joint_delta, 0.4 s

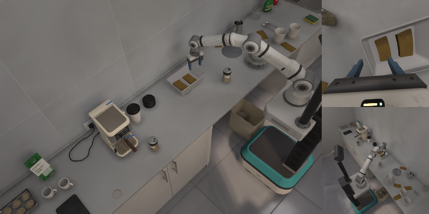R joints -23 54 55 0 71 -144, 712 278 131, 0 0 -100, 22 98 0, 74. Torso joints 543. Base. Camera -269 1291 1534, 50 -34 -80, -66 -74 -11

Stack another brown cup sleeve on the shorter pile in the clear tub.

R579385714498405759500 B500500500
